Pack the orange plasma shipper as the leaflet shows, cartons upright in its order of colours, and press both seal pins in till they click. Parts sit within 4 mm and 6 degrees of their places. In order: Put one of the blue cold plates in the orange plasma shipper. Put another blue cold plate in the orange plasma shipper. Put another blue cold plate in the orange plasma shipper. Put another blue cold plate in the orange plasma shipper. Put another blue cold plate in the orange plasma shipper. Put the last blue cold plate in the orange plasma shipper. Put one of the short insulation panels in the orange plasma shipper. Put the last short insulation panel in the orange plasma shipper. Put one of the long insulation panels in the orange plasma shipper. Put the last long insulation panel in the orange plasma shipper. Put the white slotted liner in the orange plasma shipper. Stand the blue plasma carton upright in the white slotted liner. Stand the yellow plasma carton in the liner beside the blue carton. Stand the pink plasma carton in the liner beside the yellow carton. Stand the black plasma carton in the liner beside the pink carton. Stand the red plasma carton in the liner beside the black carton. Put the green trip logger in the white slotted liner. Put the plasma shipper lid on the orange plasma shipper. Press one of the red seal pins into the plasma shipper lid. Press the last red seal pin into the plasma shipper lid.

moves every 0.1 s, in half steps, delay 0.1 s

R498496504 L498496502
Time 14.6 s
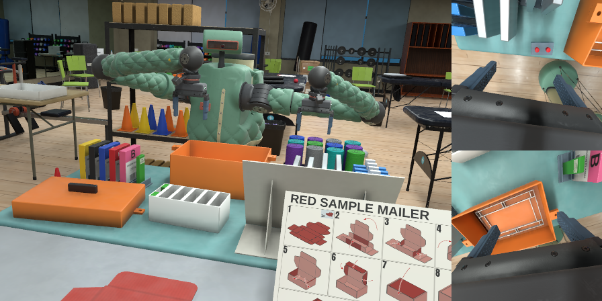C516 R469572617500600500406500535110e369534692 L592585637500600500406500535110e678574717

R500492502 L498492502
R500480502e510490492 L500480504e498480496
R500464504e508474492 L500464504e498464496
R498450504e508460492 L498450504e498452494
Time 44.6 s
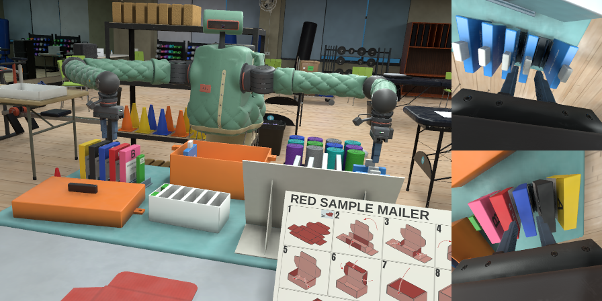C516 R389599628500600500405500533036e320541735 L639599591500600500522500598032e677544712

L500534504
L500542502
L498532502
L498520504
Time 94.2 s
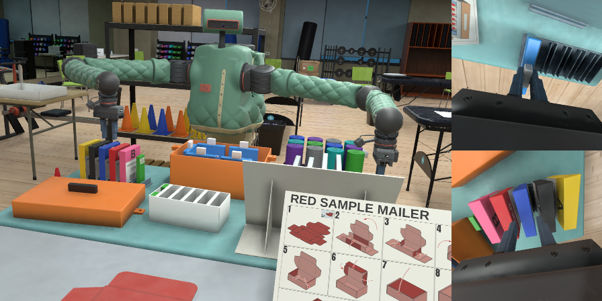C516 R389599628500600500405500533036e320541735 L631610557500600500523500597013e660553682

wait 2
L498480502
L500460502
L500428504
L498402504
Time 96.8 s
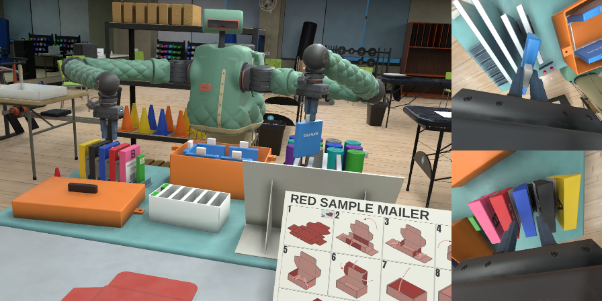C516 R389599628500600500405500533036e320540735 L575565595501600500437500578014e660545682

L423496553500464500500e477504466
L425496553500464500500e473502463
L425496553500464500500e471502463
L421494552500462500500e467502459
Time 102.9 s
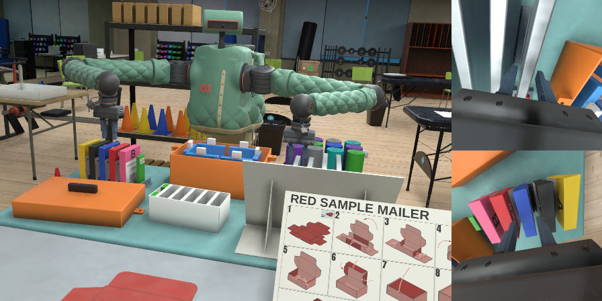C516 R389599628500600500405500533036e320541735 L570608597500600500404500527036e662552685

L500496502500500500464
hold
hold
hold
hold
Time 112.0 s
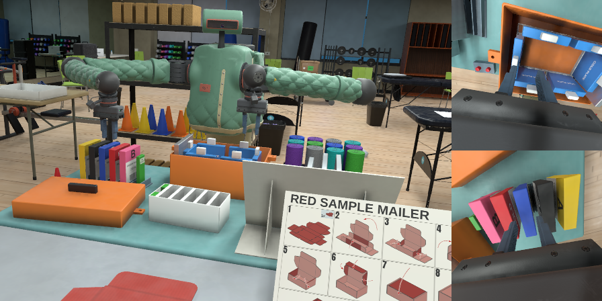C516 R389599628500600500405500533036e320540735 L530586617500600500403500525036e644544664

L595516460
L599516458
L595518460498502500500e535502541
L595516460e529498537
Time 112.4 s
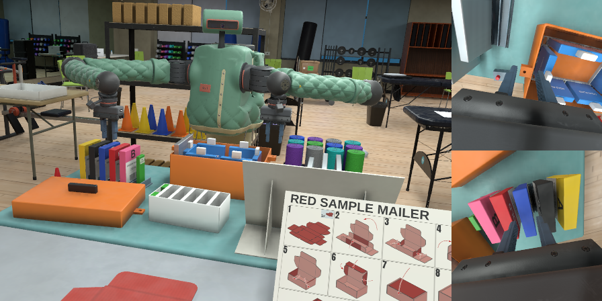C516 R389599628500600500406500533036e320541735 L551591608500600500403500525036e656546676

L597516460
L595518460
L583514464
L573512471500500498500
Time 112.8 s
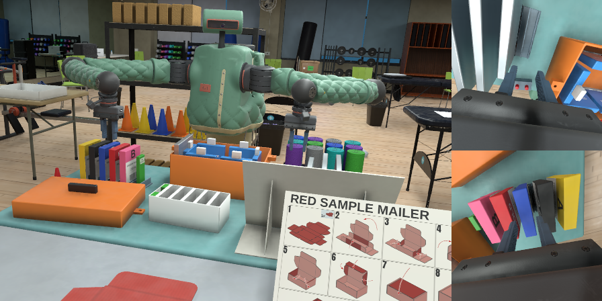C516 R389599628500600500406500533036e320541735 L572595598499600500403499525036e663546686

L552508481
L530502489
L512498496
hold
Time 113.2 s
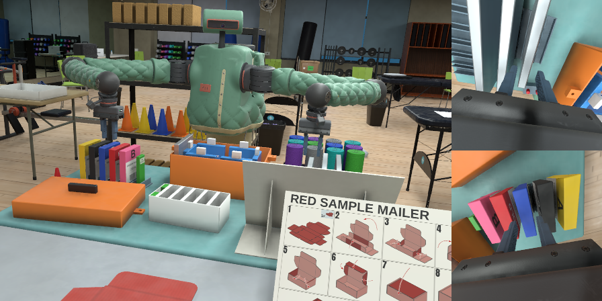C516 R389599628500600500406500533036e320541735 L582597594500600500403500526036e665546690

L500496502
hold
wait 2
L496496504
L494496504
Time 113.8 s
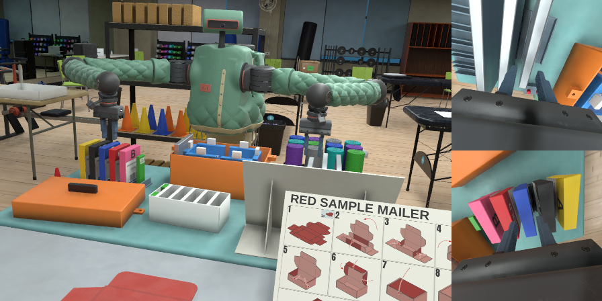C516 R389599628500600500405500533036e320541735 L583598594500600500403500526036e666546690

hold
L498496502
hold
hold
L500506502500502500500
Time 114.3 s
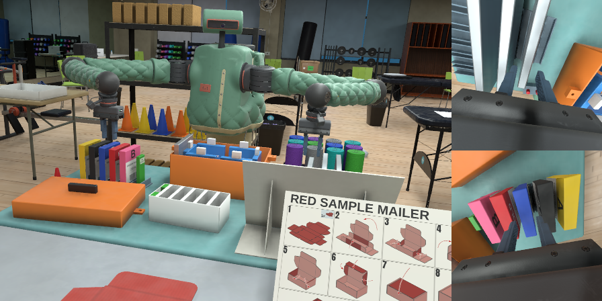C516 R389599628500600500405500533036e320541735 L582598594500600500403500526036e665547690

L500520502
L498534502
L498540502
L500530502
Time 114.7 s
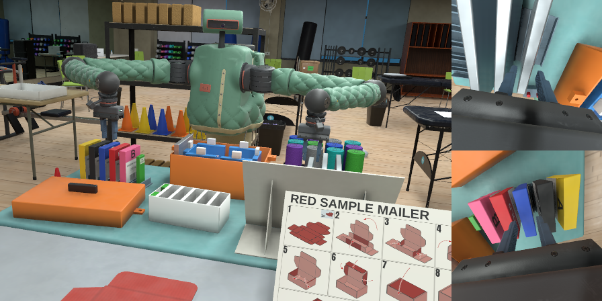C516 R389599628500600500406500533036e320541735 L582604594500600500404500527036e665547690

L500518502
L500506504
hold
L498496502
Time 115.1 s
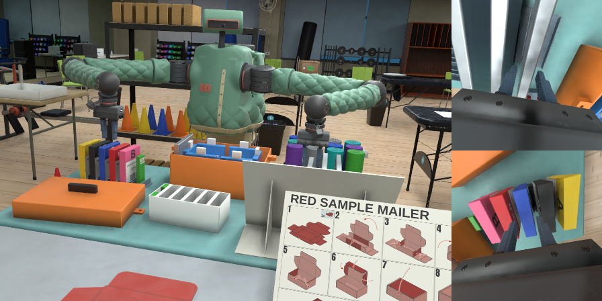C516 R389599628500600500405500533036e320541735 L582608594500600500404500526036e665548690

L498496502500500500464
hold
hold
hold
hold
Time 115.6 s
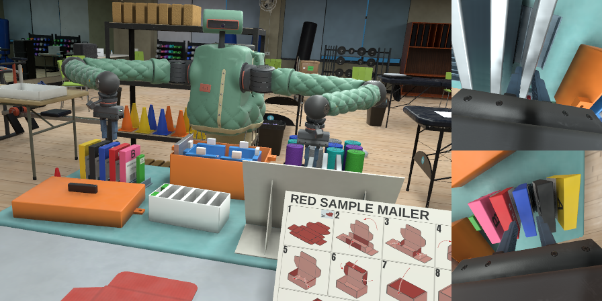C516 R389599628500600500405500533036e320541735 L582608594500600500404500526019e665548690

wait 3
L498480502
L498462502
L496436506
L492414510e494486488
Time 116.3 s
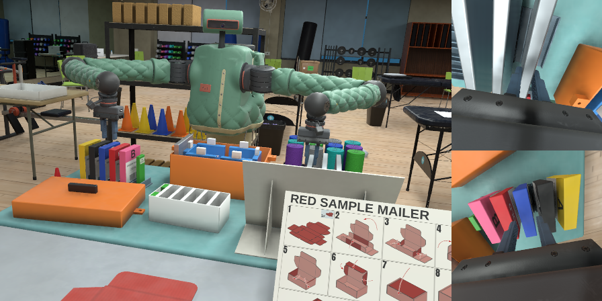C516 R389599628500600500405500533036e320541735 L582604594500600500404500526019e665548690

L480402520e490484484
L467404529e486486482
L461410535500498500500e484490480
L459410537e484488478
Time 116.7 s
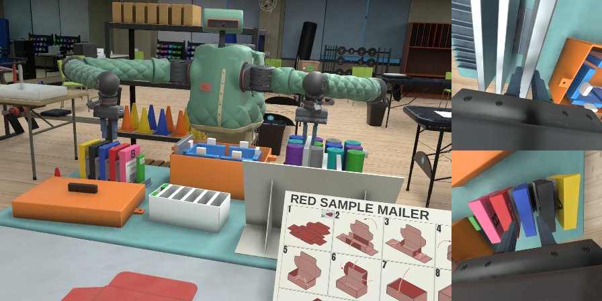C516 R389599628500600500406500533036e320540735 L578586598500600500404500526019e665544689

L457412539500498500500e483486474
L453414541
L447424549500498500500
L439438557
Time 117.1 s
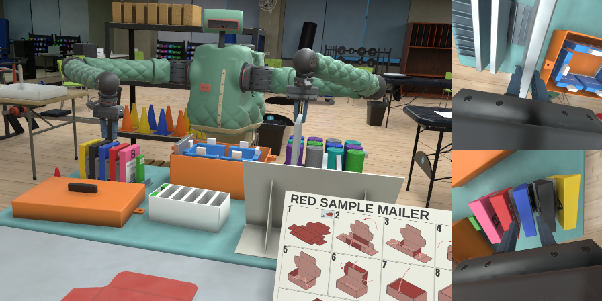C516 R389599628500600500406500533036e320540735 L569567606500600500403500525019e663541686

L431454563
L427470565500498500500
L425492567
L429514565e477494470
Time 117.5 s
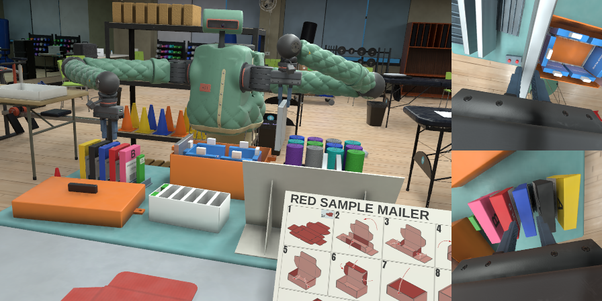C516 R389599628500600500405500533036e320540735 L553557620501600500403501523019e657539678

L451538547
L473552525
L490546512502498502500
L496528506
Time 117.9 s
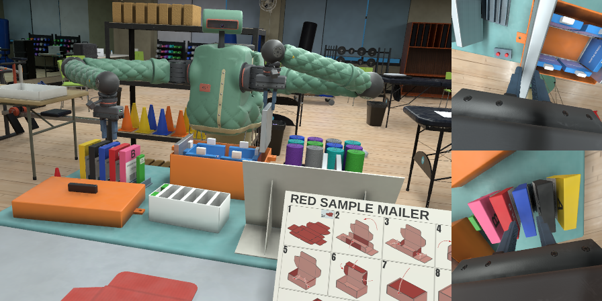C516 R389599628500600500405500533036e320540735 L544564628501600500403501523019e656539677

L498510502
L498500502
hold
hold
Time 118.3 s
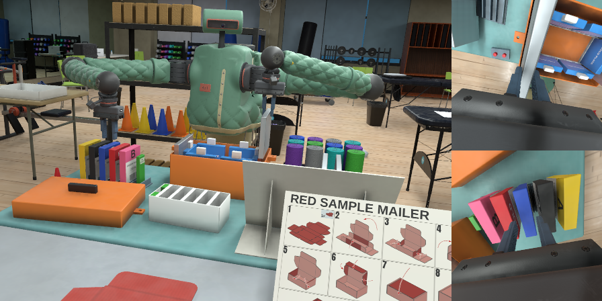C516 R389599628500600500406500533036e320540735 L543569628500600501403500522019e657540677

L498506504498500498500
L498518504
L500532504
L500542502
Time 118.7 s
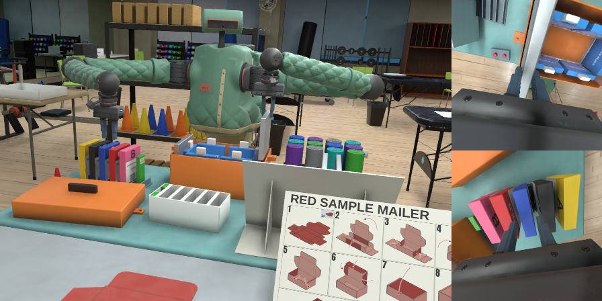C516 R389599628500600500405500533036e320540735 L543571629501600500403501522019e657541677

L500556502
L500568502
L502572502
L502570502
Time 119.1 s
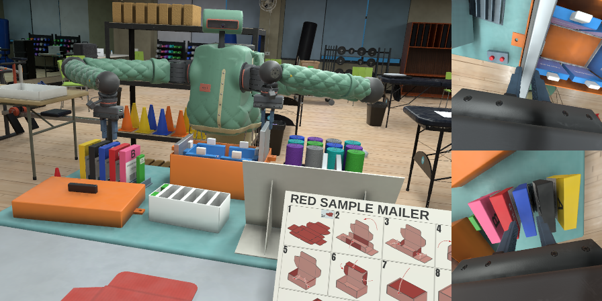C516 R389599628500600500405500533036e320540735 L543584628501600500403501522019e658544679

L500554502e498512496
L498544504e496508494
L498532504e494504492
L500524504e496504494
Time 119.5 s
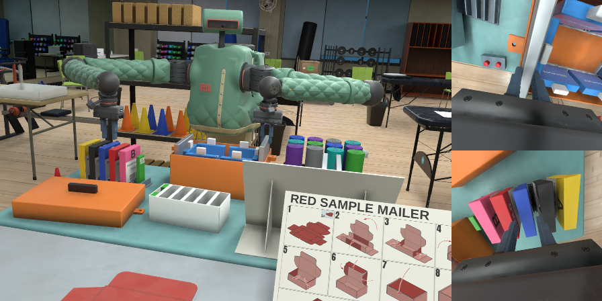C516 R389599628500600500405500533036e320540735 L544598628501600500403501522019e659547680

L500516502e496508494
L500514502
L498506502
L498500502
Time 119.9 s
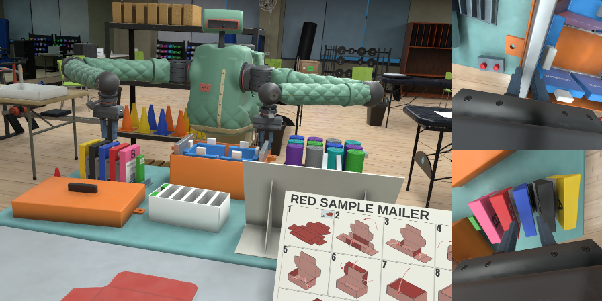C516 R389599628500600500405500533036e320540735 L544603628501600500403501522019e659548680

hold
hold
L498496502
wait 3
L500496504500500500510
L500496504500500500508
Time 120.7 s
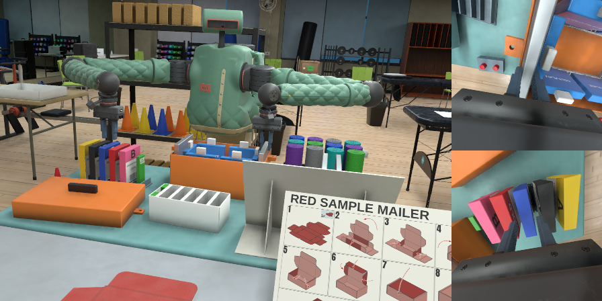C516 R389599628500600500405500533036e320540735 L544603628501600500403501522019e659548680

hold
hold
L498492502
L498480502
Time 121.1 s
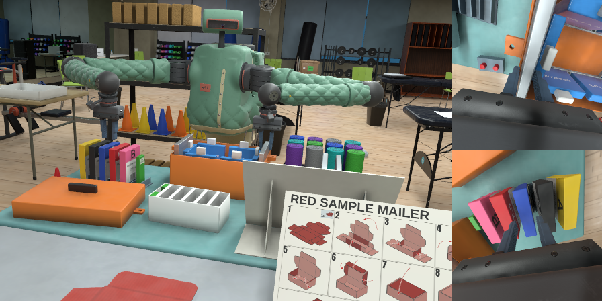C516 R389599628500600500405500533036e320540735 L544603628501600500403501522027e659548680

L502462500
L508438494
L522432478498502500509
L545456457
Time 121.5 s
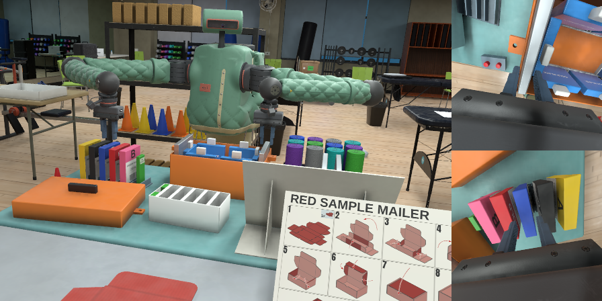C516 R389599628500600500405500533036e320540735 L545595628501600500403501522027e659546681

L565480439
L571498433500502500500
L569506433
L569508433
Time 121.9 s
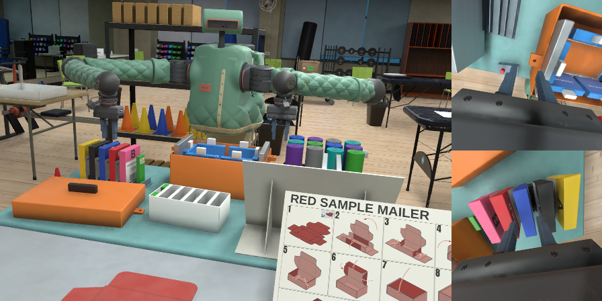C516 R389599628500600500405500533036e320540735 L557590615500600500403500524036e662546685

L571508433500502500500
L569510435e500498496
L567512435
L567512435498502498500
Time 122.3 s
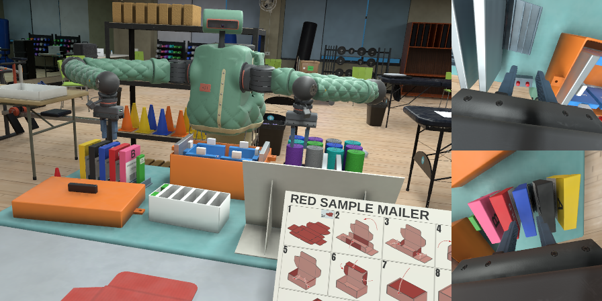C516 R389599628500600500406500533036e320540735 L573593600500600501403500525036e664546688

L565512439
L557510445
L545508459498502500500
L528502475
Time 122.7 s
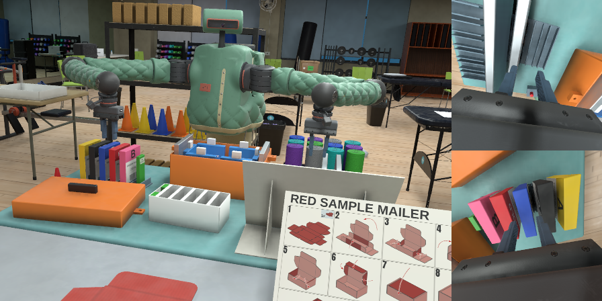C516 R389599628500600500405500533036e320540735 L587596586500600501403500526036e664546687

L514498486
L504496496
hold
L500496502
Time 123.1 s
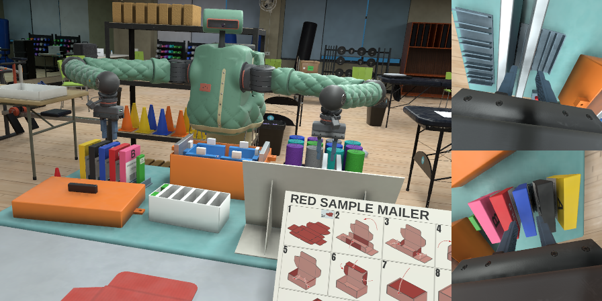C516 R389599628500600500405500533036e320540735 L592597582500600500404500527036e664547687

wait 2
L498510504
L498524504500498500500
L498536502
L498544502
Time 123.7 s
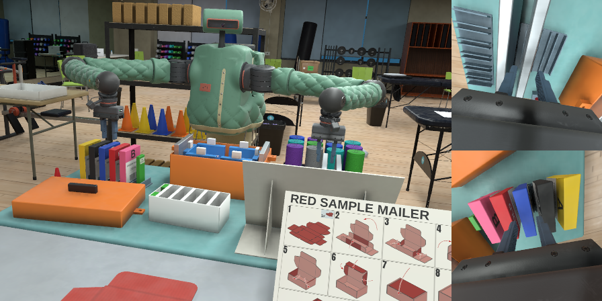C516 R389599628500600500405500533036e320540735 L592600582500600500404500526036e664547687

L500536502
L500522502
L498508504
hold
